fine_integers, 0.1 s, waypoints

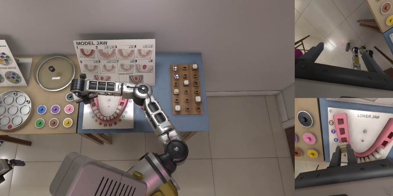R 539 -64 109, 0 0 -100, -32 -95 0, 17. L 414 375 259, 0 0 -100, 0 -100 0, 110. Base. Camera 60 -99 1207, 26 -19 -95, -61 -79 -1
53879,-6367,10949,-30971,5161,-66,1678,41363,37526,25902,31416,-1,-2,11000,0,0,0

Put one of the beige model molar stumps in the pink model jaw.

53834,-6408,8458,-30937,5336,-27,4,41357,37525,25906,31415,0,0,11000,79,-28,3
